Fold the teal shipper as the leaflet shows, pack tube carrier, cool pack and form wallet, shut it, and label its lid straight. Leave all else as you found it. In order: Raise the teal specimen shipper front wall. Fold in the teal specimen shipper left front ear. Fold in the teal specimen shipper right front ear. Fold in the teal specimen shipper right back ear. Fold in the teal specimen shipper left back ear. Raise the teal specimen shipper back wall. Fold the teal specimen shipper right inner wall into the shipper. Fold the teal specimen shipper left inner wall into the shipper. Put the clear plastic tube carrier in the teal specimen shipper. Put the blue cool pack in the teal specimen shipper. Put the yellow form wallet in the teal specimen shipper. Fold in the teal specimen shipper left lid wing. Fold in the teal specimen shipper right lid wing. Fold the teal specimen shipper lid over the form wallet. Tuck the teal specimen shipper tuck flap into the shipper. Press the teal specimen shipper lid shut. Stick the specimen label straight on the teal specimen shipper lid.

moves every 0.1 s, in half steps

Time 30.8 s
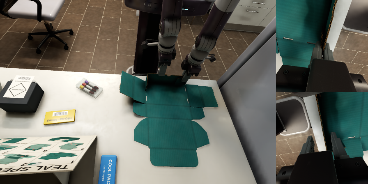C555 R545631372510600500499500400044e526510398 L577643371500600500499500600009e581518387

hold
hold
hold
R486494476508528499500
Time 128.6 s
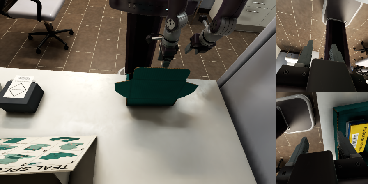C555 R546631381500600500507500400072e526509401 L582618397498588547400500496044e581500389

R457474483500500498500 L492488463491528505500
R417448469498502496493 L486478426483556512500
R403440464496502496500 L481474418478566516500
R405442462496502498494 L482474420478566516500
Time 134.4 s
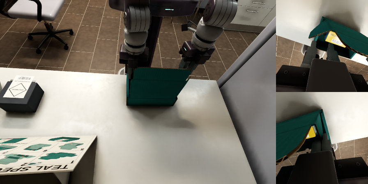C555 R508614346500600496400500505006e497501389 L559605348494600500405495471029e569494393

L535492492514438520505
L535494492512438521500
R500498502 L533494487510438519505
L532498479508436515500
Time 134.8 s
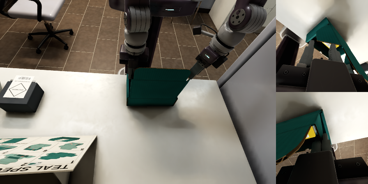C555 R508614346500600496400500505006e497501389 L566604345480598503426487434039e578496391

L531504471505434513504
L530508463501434510500
L528510459499436506500
L529512457499434506500
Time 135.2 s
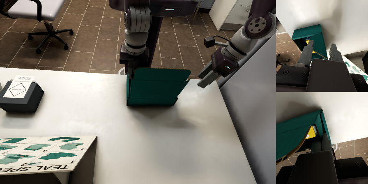C555 R508614346499600496400500505006e497501389 L573605338472596494469485406043e584499389

L524516460499438506505
L507532475499462506500
L485548492499488508500
L465542504501502512500
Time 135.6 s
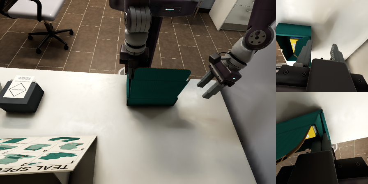C555 R508614346499600496400500505006e497501389 L575613330470594485506486401048e586505385

L450528515504506521500
L447514529506504523500
L445506541508504523505
L442506536512502521500
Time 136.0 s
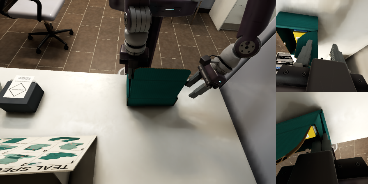C555 R508614346499600496400500505006e497501389 L564617336456589490505491401053e585509383

L441506522514502518500
L447508503515502514500
L459506486513500509473
L477504488
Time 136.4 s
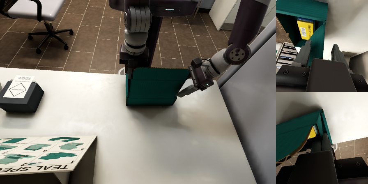C555 R508614346499600496400500505006e497501389 L553619337447585500505503400053e582515379

L492500497
L498498500498500502500
L500498502500500502490
L500498502500498500490
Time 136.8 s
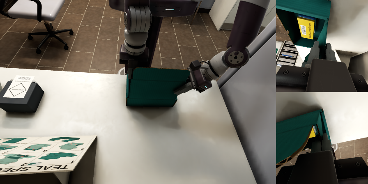C555 R508614346499600496400500505006e497501389 L552619336446584501504504400017e582516379

L500498502498498500492
L500498502498500500492
L500498502500500500495
L500498502500500500495
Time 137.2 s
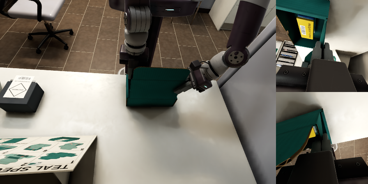C555 R508614346499600496400500505006e497501389 L552619336446584500505503400009e582516379

hold
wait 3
L498498500
hold
hold
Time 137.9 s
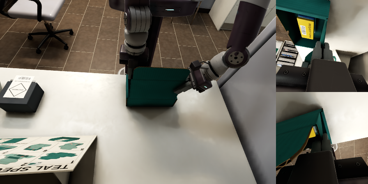C555 R508614346499600496400500506006e497501389 L552619336446584501505504400008e582516379

R500496502500500500512
hold
hold
hold
R498494502
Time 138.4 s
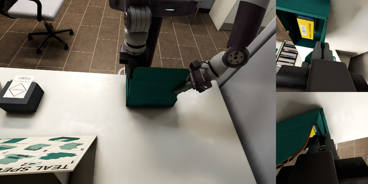C555 R508614346499600496400500506018e497501389 L552619336446584500505504400008e581516379

R492466501500494500500
R484438498500492498506
R476448496507516491500 L500496502
R470474495512546483509
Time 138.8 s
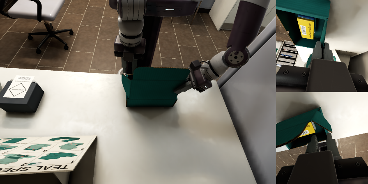C555 R505605345502600498400502508024e493496392 L552619336446584500505503400008e581516379

R467488490514562481500
R465492488516564482505
R467492487516562482500
R469494485514562481505
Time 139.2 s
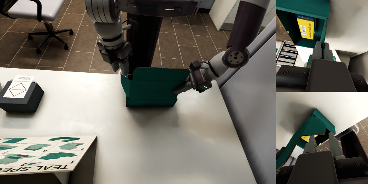C555 R498603342518598505417512554034e485497389 L552619336446584500505504400008e581516379

R470498479508564485500
R471504469503564490504
R474508461503566492500
R475512455501566492500
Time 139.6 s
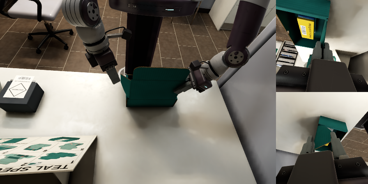C555 R491605333528596496460515591043e478500386 L552619336446584500505503400008e581516379

R475512453499566494500
R478514458501562494505
R495530475501538494500
R515548494501510494500
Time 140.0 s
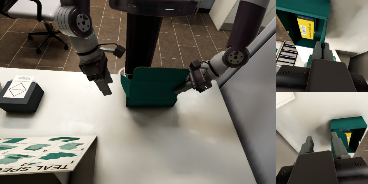C555 R488609326530595487495515599048e475505383 L552619336446584500505503400008e581516379

R535542508503498488500
R548526519506496485500
R551510533508498483500
R550502545510498483505
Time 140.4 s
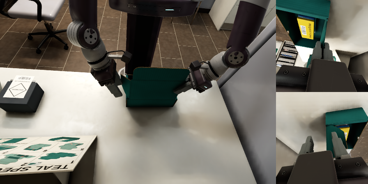C555 R498616331541591493496509599051e477510380 L552619336446584500505504400008e581516379

R552498540513498487500
R556500526515500492500
R552502505515500495500
R541502490512500499473
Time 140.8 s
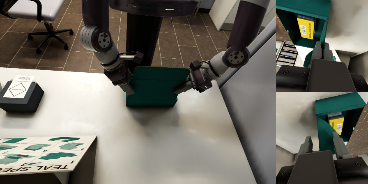C555 R508616335545589502496500600052e481512379 L553619336446584500505503400008e582516379

R523500490508500501500
hold
hold
R500498502498500498490
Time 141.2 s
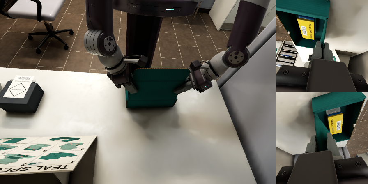C555 R511617333545589505496496600026e483513378 L552619335446584500505503400008e581516379

R500498502498500498490
R500498502500500500492
R500498502500500500492
R502498502500500500495
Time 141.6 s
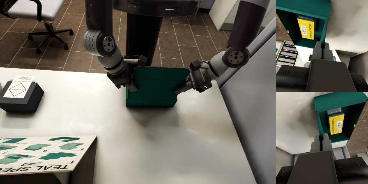C555 R511617333545589505495497600008e483514378 L552619336446584500505503400008e581516379

hold
R501498506494500499500 L498498504496500502500
R502500518472500497500 L495500514474500501500
R502502534452500497500 L495500530450500499500
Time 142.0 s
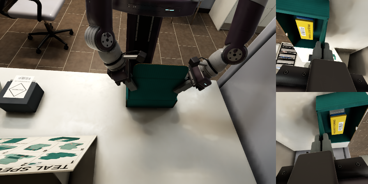C555 R511617335547588492496511599008e483511380 L552620337445583489504490401008e582514380

R501506546444500500500 L496504540442498498500
R499512548444500500500 L494510542442498498500
R501520546442500500500e500530572 L494516538440500496500e496510520
R502526540436500499500 L494522534434500495500
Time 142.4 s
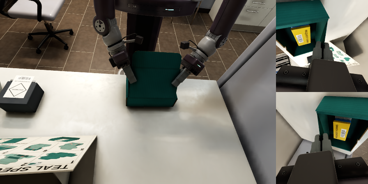C555 R511619344549574454497554584007e482511396 L552622346447571453504447415008e582512388

R501528532444500500500 L495522526442500496500
R500514518470500503500 L497510514466498496500
L497502506
hold
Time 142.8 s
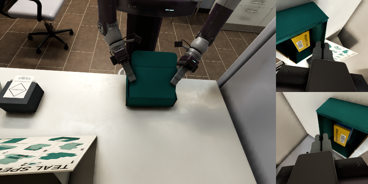C555 R510622347548564440497569572007e482519403 L552624348448561440503431428008e582520388

R502500502500500500500
hold
hold
R502500504500500500527e502500498 Le495502510
Re502502500 Le495502508
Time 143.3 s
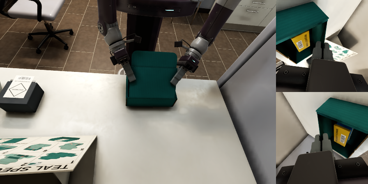C555 R510622347548564440497569572007e482519403 L552624348448561440503431428008e582520389

hold
hold
R487494505
R452484513
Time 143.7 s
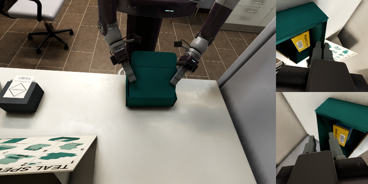C555 R509622348548564440497569572035e481519403 L552624348449561440503431428008e582520389

R434470519508500501500
R443456522528502505500
R466446521544502507508
R484444514551502509500
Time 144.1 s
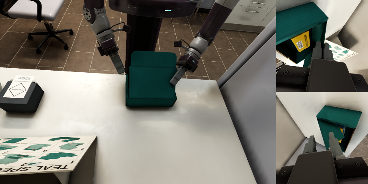C555 R498613352546575453496555583036e475505405 L552624348449561439503431428008e581520389

R495444512555504510516
R509450513551504515500
R529462515540504524500
R543466515533506530506
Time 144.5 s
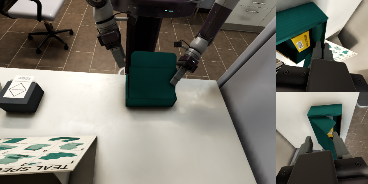C555 R500603355534592482494521598052e480489400 L552624348449561440503431428008e581520389

R555470516528504535500
R567478517522504539500
R569484515518504540504
R545508511507504529500
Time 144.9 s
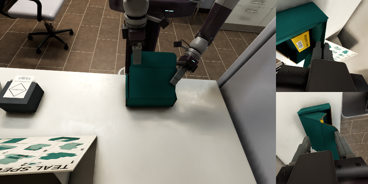C555 R513598358506600499494501600062e496486401 L552624348449561439504431428008e581520389

R513538507497502510500
R497556510494502499500
R497558512492502497500
R500560504490500495500
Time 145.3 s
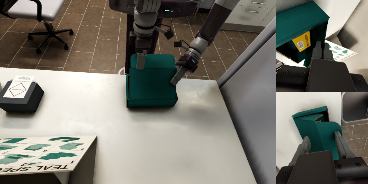C555 R515608360501600496496504600062e501491396 L552624348449560439503430429008e581520389

R499560492485500494500
R499554474479500494500
R500544466475500491479
R497526474481500494500
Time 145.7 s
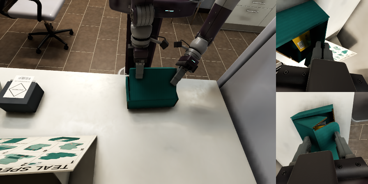C555 R516619355507598483495518598048e502498390 L552624348449560438504430429008e581520389

hold
R496510500500500500497
L500498502
hold
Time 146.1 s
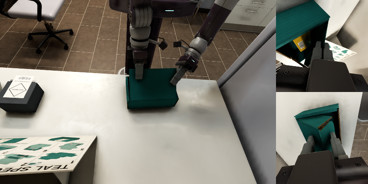C555 R516620354507597479495521598041e502499390 L552624348449560438504429429008e581521389

hold
hold
R499502514521496506500
R499498524537494512524 L500498502504502500526
R502498520527496509500
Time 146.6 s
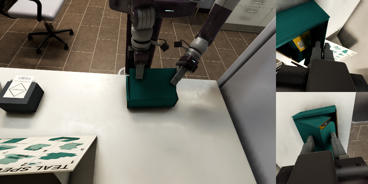C555 R516619355504599488493512599043e503499389 L552624348448560439504430429010e582521389

R501498508510498503500
L498496504
R497498506500500500497 L504496504
Re500500498 L533488512500496500500e526492523
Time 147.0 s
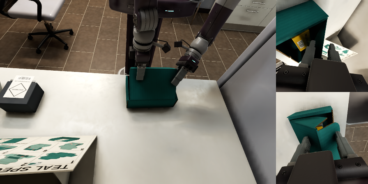C555 R516619357501600496491504600063e503500389 L552624348448561439503431428034e582520389

Re500500496 L565480517502494500500e548484541
L572480504512492497500
L560482480527492495509
L537484454541492492500
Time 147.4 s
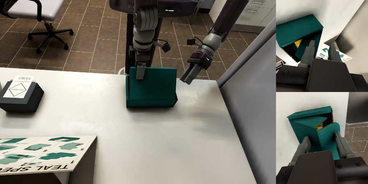C555 R516619357501600496491504600063e503499389 L566620348452567443506438422043e590513395

L517486435549490489500
R498500500500500500503 L503490430550490487517
L491494435541492488500
R500500500 L480498438537494490514
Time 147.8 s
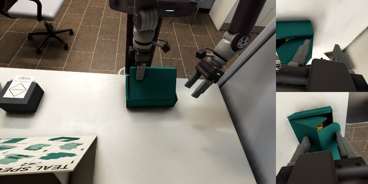C555 R516619357501600497491503600066e503500389 L568619333462587468508469405060e586508386

L460506438531494489500
L436516437523496490509
L416524441517498492500
L409530450515498494507
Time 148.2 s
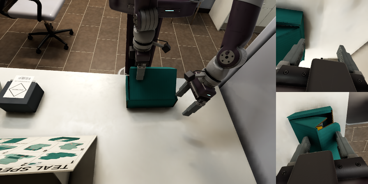C555 R516619357501600497491503600066e504499389 L555623319469594486508487401083e574519377

L409538464509498493500
L410546478503498492500
L414548491501498494500
L421548502499498494500
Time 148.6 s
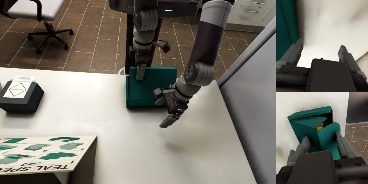C555 R516619357501600497491503600066e504499389 L536633313475596490509492401090e561535374

L444536516
L473520529
L493508527
hold
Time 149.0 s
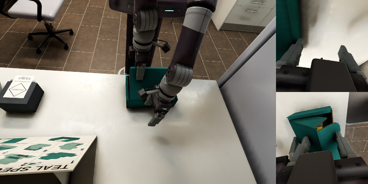C555 R516619357501600497491503600066e503499389 L528639317477597489509491401090e556537375

hold
hold
R501510490485500494500
R502522480469500489486
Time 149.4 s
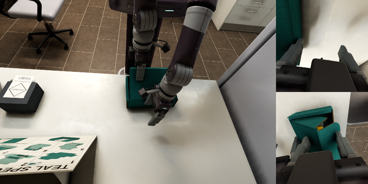C555 R516620356502600495491505599066e503500389 L528639318477597489509491401090e556537375

R499526486469498491500
R498528496475498493500
R500530500483500494500
R499530506488500497503
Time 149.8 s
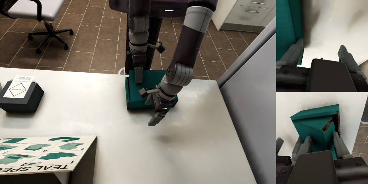C555 R516627354509596474492527596053e504504387 L528639317477597489509491401089e556537375

R499528512492500497500
R498528518498500498505
R499526528510500503500
R498526536521500506523
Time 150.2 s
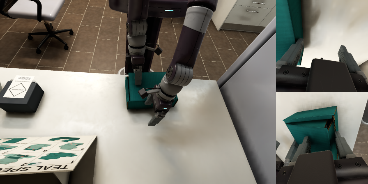C555 R516633358510596473492528596061e505508385 L528639318477597489509491401090e556537375

R499528530525500509500
R501528514521502508500
R501518508514502503500
hold
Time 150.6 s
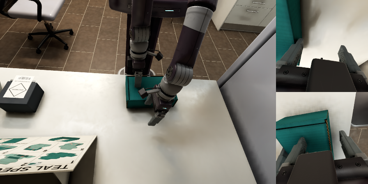C555 R515637361505599487491514599085e507512383 L528639318477597489509491401090e556537375

hold
hold
R500470504 L500448496
R492440503 L503406492500506500500
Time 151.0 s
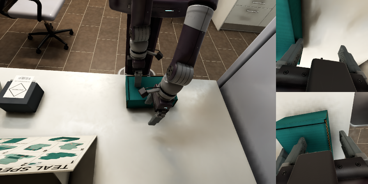C555 R515637362505599487491513599084e506510384 L528638318477597490509491401090e556534375

R448448497494500501500e459452504 L508426503496530498500e507464507
R400478492486500503494e431478485 L515472514490558497496e514482501
R377492487481502504500e413492483 L519494514488570497500e516492498
R371494486477504506492e407498490 L520498516490572497496e514498497
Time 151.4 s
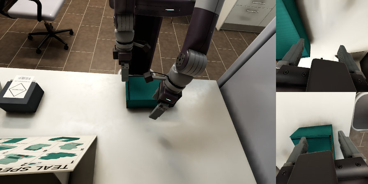C555 R501629360504598481491519598078e492503383 L530626318475596492479486403086e559527376

R371492486475504509500e408502494 L520496518490572497500e514498497
R369490486474506515494e408506498 L520494518488572497496e512498499
R369488488472508519500e415512503 L522494518488572497500e510498499
R369488486472508519494e411516509 L522498518490572497496e510500497
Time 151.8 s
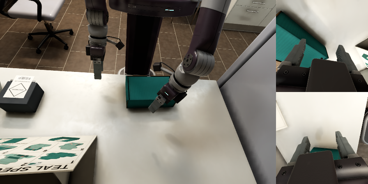C555 R472627356497593463493537593066e472504383 L535625321474597498431480430079e561525376

R375490487481504506500e395510521 L522498518490572497500e508498499
R376492489489500491494e382508534 L522498518488572497496e508498501
R376492489487500487500e431502525 L522496518488572497500e506496499
R378490489481500486494e392518549 L522494516488572497496e504498500
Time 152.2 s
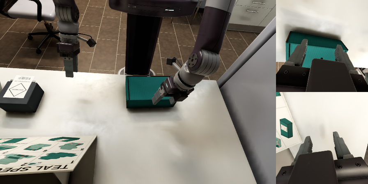C555 R441626352497587451496549587054e448506390 L540625325477597504404478486071e563524376

R378486489475496487500e437512528 L524498519490572497500e504496498
R379488487471496489494e406534550 L522496516490572497496e502500496
R381486487467496492500 L524498517488572497500e504492502
R379488487464498496494 L524498517488572497496
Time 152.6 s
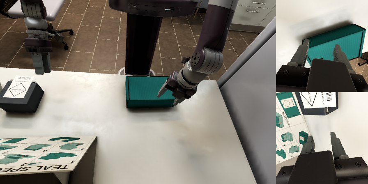C555 R414624349505575434499566575042e426514402 L545624329482598507411481541063e564522376

R379484485462496502500 L524496517488572497500
R389484486461496506494 L524498517488572497496
R432488493473498505500 L524496517488572497500
L525496515490572497496
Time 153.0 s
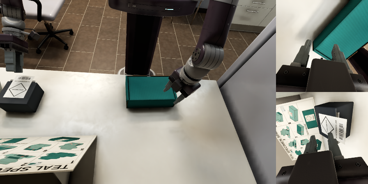C555 R391622347507557418497582557030e414526411 L550624332488599507446488583055e565518378

L527496513488572497500
R504496498 L525498515490566497496
L513496509494540497500
hold
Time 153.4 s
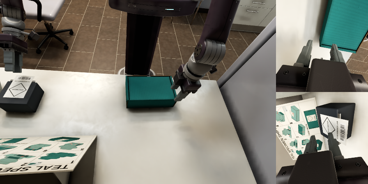C555 R391621346506556417496583556030e414526410 L554624334492600505486494599047e566515379

R502498502
L502500502500500500500
hold
hold
hold
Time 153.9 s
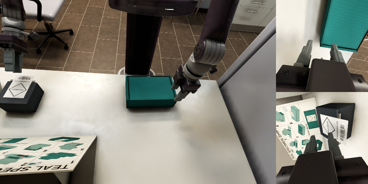C555 R391621346506556417496583556030e414526410 L554624334493600505489494599047e566515379

hold
hold
L504498504
hold
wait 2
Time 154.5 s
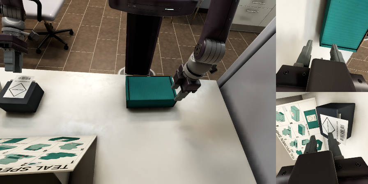C555 R391621346506556417496583556030e414526410 L554623334493600505489495599047e566515379

B496501499
B484503496
L502498504 B471505493
B467505492
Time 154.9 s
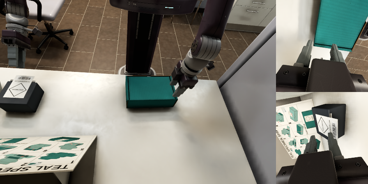C555 R391621356505556417497583556030e415526419 L553624342493600505490494599047e566515386

B475504494
hold
hold
hold
